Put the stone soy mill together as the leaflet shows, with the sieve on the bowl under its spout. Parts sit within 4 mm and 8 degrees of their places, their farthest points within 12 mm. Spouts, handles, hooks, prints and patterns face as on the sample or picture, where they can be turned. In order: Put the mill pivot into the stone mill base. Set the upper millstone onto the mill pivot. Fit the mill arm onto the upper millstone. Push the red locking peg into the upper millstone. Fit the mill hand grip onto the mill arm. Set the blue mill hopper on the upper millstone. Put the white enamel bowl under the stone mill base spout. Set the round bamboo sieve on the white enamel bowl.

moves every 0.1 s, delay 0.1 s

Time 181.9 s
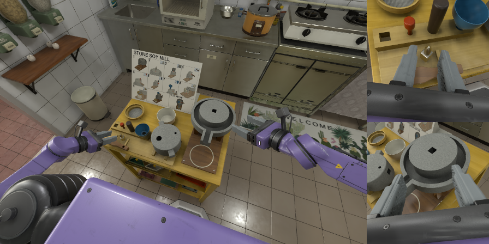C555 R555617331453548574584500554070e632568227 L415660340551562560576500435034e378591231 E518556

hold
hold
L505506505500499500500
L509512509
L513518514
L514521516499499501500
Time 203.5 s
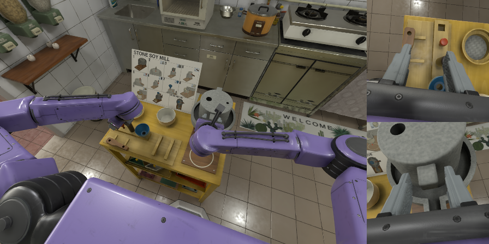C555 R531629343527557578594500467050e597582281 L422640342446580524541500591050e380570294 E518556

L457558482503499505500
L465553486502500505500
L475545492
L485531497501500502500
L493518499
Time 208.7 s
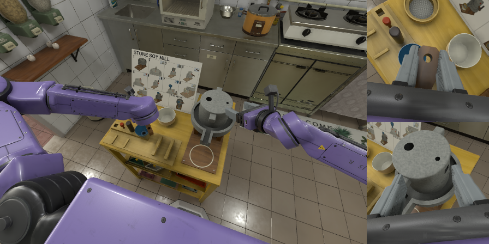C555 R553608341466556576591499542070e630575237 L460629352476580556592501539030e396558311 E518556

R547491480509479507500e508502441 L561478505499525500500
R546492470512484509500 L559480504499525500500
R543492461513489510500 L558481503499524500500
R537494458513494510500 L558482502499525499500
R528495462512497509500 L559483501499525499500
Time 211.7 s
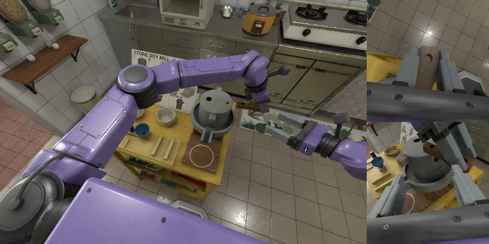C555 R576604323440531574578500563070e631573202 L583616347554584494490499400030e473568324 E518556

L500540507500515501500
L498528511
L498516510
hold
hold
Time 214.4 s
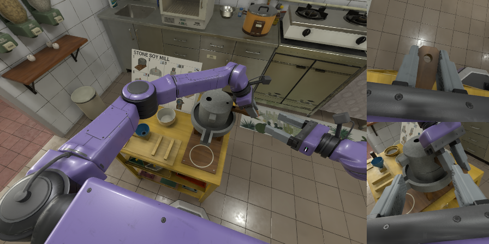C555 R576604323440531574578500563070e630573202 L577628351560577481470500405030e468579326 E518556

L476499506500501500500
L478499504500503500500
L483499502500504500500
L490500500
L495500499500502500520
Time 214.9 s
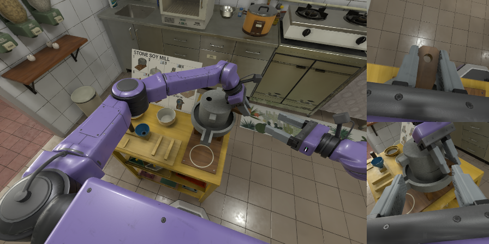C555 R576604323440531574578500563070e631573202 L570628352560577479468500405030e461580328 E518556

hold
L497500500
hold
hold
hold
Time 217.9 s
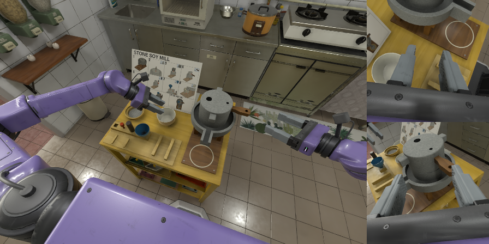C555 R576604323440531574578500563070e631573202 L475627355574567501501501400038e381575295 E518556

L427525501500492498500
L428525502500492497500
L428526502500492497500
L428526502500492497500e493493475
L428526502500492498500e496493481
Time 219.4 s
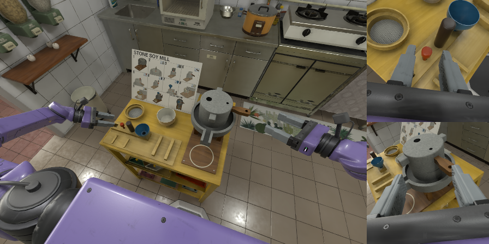C555 R576604323440531574578500563070e631573202 L412655358577560522526501404038e373573278 E518556

hold
L506507501499499500500
L513514503
L519520505
L521522505
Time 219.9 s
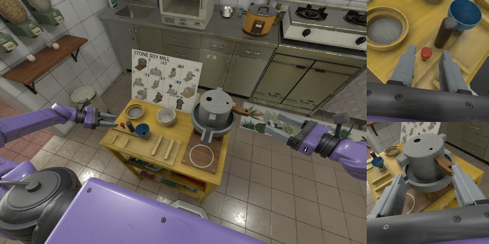C555 R576604323440531574578500563070e631573202 L415658359577560522527500404038e374574281 E518556

L519521505
L516518504
L510512503
hold
hold
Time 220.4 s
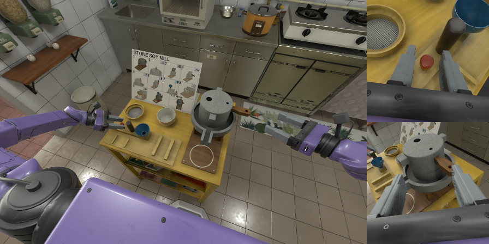C555 R576604323440531574578500563070e631573202 L421664361577560522527500404038e376576285 E518556

hold
L501500500499500500500
L501500500499500500462
hold
hold
hold
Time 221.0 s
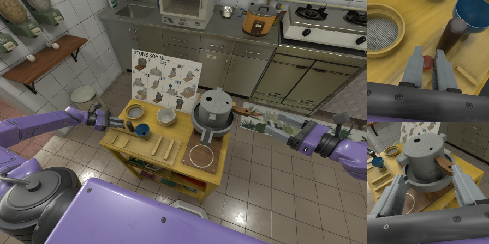C555 R576604323440531574578500563070e631573202 L421664361577560521527499404019e376576285 E518556

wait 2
L500490500
L500479500
L502462502500499500500
L507449505500498500500
L520442511500496500500
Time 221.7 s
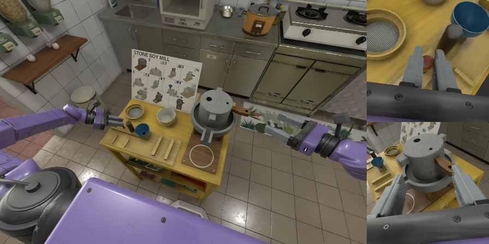C555 R576604323440531574578500563070e631573202 L421658361577560522528499404019e374574281 E518556

L534442517500494500500
Re500500499 L548446517500493500500e498491492
L557451515500492500500
L563455510501492499500
L567458506501493499500
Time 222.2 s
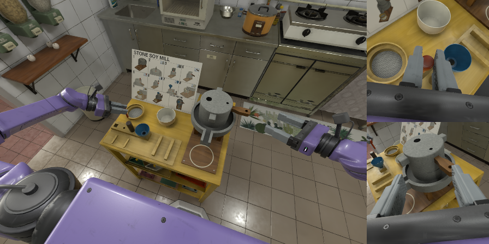C555 R576604323440531574578500563070e631573202 L436637366574561527535499406019e373571277 E518556

L569461502501493499500
L570463500500493499500
L570465499500493499500
L571466498500493499500
L571466497500494499500
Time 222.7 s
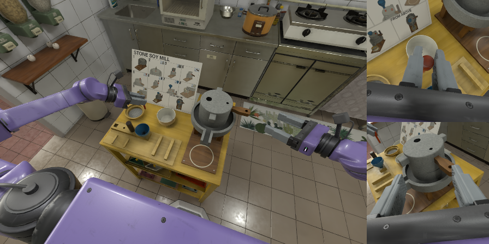C555 R576604323440531574578500563070e631573202 L462623367572561534543500410019e375572283 E518556

L572467495500494499500
L572468495500493499500
L573470495500493500500e527510546
L573471495500493500500
L573472495500493500500
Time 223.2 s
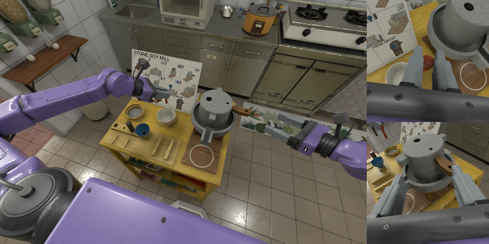C555 R576604323440531574578500563070e631573202 L489612365569561539550499413019e383575299 E518556

L573473495501493499500
L573474495501493499500
L574477495501493499500
L575480495500492499500e567501547
L576484494500492500500
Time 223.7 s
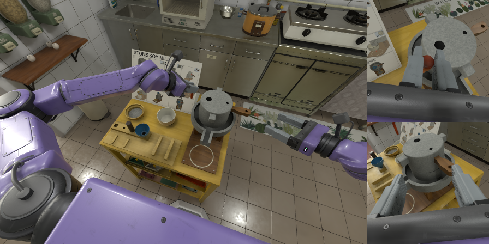C555 R576604323440531574578500563070e631573202 L517602364566560545557499418019e403576319 E518556

L576489494500492500500
L573498494501492500500
L567507495501493500500
L550517496
L531522498500497500500
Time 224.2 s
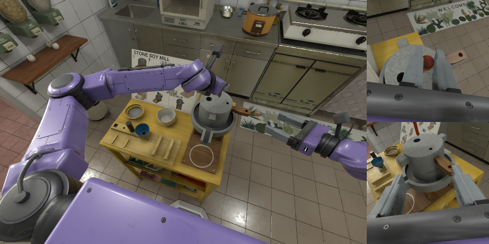C555 R576604323440531574578500563070e630573202 L545600361560560552565500424019e430575330 E518556

L515519499
hold
hold
hold
L500501500
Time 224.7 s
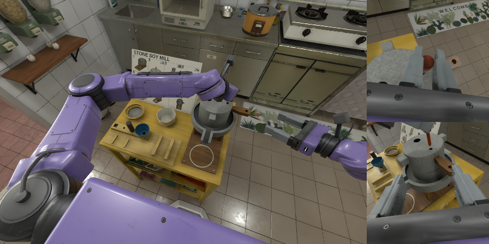C555 R576604323440531574578500563070e631573202 L551605361560560553567499425019e434577330 E518556

hold
hold
hold
L499500500
L499501500
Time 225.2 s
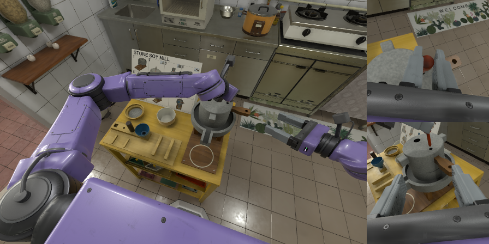C555 R576604323440531574578500563070e631573202 L551605361560560553567499425019e434577330 E518556

hold
hold
L499503500501500499500
L499505500
L500508500
L500509500
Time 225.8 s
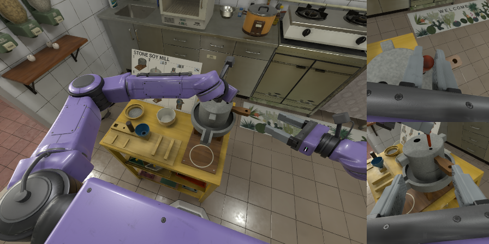C555 R576604323440531574578500563070e631573202 L550606361560560553567499425019e433578330 E518556

L500510500
L500510500
L500508500
hold
hold
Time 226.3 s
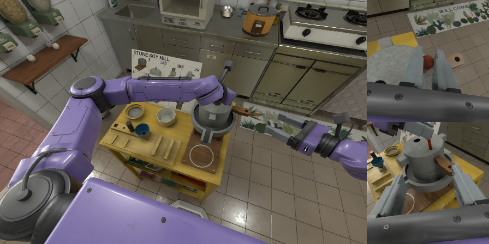C555 R576604323440531574578500563070e631573202 L550610361560560553567500425019e433580330 E518556

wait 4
L500499499
hold
hold
hold
L500508500
L500516500
L500524500
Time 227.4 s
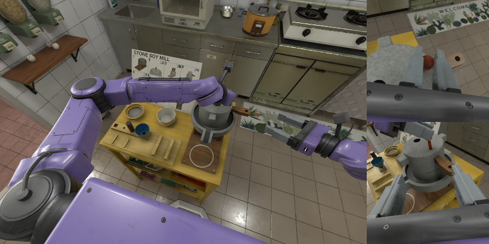C555 R576604323440531574578500563070e631573202 L551612361560559553567500425019e434581330 E518556

L500527500e501518497
L500526500e500517497
L499525500
hold
hold
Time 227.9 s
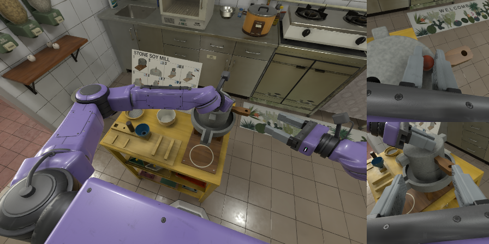C555 R576604323440531574578500563070e631573203 L551619361561558554567500425019e434586329 E518556

L500505499
L500500499
L500499499
hold
L500498499500500501500
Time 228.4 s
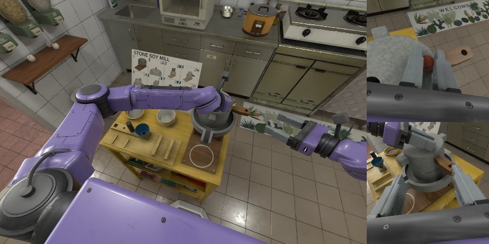C556 R576605323440531574578500563070e631573202 L551619361560559554567500425019e434585329 E518556

hold
hold
L500499499
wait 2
L500499499500500500519
hold
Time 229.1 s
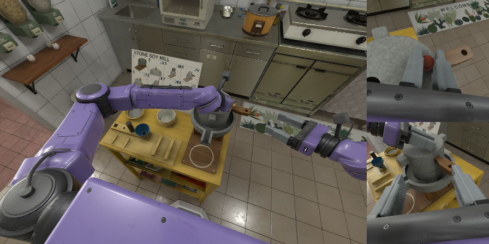C556 R576604323440531574578500563070e631573202 L551619361560559554567500426019e434585329 E518556

hold
hold
hold
hold
L497492497
L493482494
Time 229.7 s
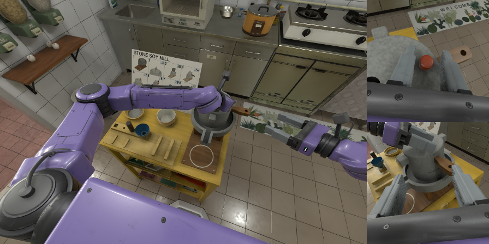C555 R576604323440531574578500563070e631573202 L551618361560560554567500426038e434585329 E518556

L486467490
L477459487500501500506
L461461485500503500500
L445470485499505500500
L432483487499506500500
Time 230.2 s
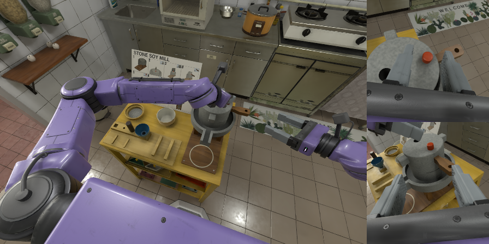C555 R576605323440531574578500563070e630573202 L541606356561559553565500424044e423578328 E518556

L425494490499507500500
L422502492500507500500
L421509493500506501500
L422512494500506501500
L422515495499505501500
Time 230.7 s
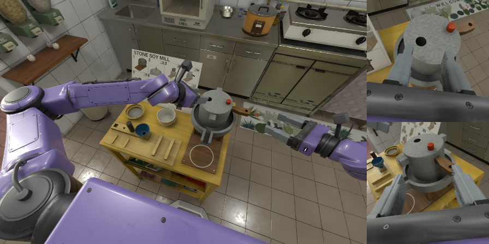C555 R576604323440531574578500563070e631573202 L512605353565560547559500419044e394576312 E518556

L422517496499505500500
L422519496499505500500
L423521497500505500500
L423522498500505500500
L424525498500505500500
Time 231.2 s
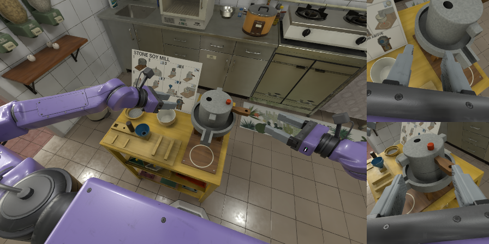C555 R576604323440531574578500563070e631573202 L483613352568560542553500415044e375572284 E518556

L425527499500505500500e485486439
L426530500500505500500
L427533500500505500500
L429535501500506500500
L430537501500506500500
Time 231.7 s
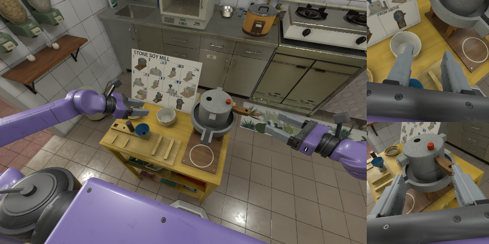C555 R576604323440531574578500563070e631573202 L455624352570561537547499412044e371568264 E518556

L432539501500507500500
L434542501500507500500
L438545501500508501500e500508503
L444547502500507501500e502508511
L461544503501506501500e501506518
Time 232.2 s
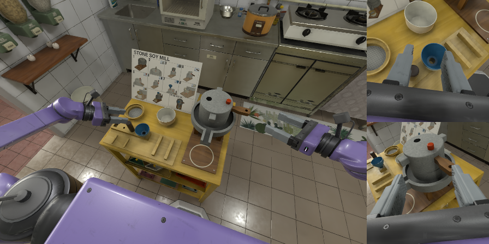C555 R576604323440531574578500563070e631573202 L432638352573561531540499408044e370572260 E518556

L479537504
L493525503
hold
hold
L500502500
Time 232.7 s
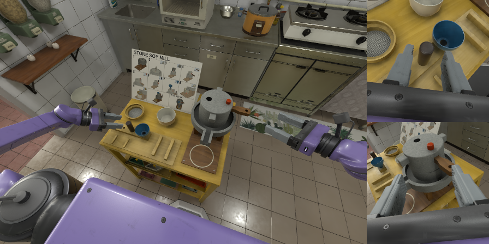C555 R576604323440531574578500563070e631573202 L425649353574561528536500407044e371574266 E518556

hold
hold
hold
hold
L507505502
L513511505499500500500
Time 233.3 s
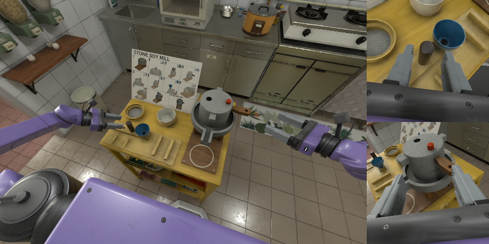C555 R576604323440531574578500563070e631573202 L425650353574561529536500407044e371574266 E518556

L518517507
L520520509
L519519508
L515516506
L510511503
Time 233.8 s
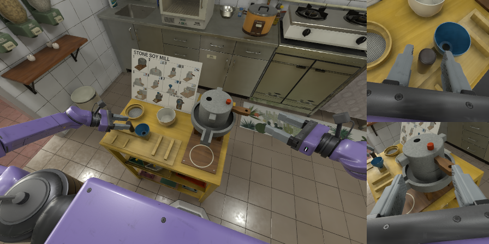C555 R576604323440531574578500563070e631573202 L432656356574561528536499407044e372575274 E518556

hold
hold
hold
hold
L500500500500501500460
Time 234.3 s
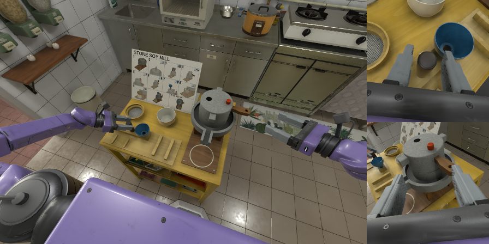C555 R576604323440531574578500563070e631573202 L434658356574561528536499407044e373576276 E518556

L500500500500501500460
L500500501500501500471
hold
hold
L500500500
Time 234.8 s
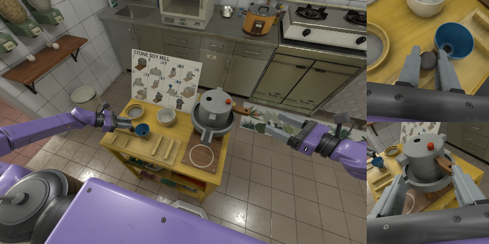C555 R576604323440531574578500563070e631573202 L434658357574561527535499406025e373576276 E518556

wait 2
L500491500
L500479500
L502461500500499500500
L505447500
L514437499500497500500
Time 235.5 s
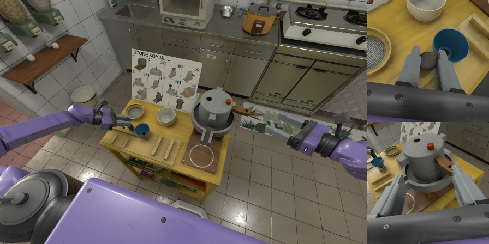C555 R576604323440531574578500563070e631573202 L434649357574561528536499407025e372575271 E518556

L525434499500496500500e496490480
L539438498500496500500
L550443498500496500500
L559450497500496500500
L564455496
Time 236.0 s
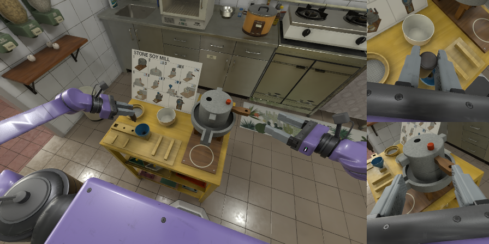C555 R576604323440531574578500563070e631573202 L446629356572562531540499408025e371572266 E518556

L567460495500497499500
L569463495501497499500
L571466495500496499500
L572468495
L573470494500497499500
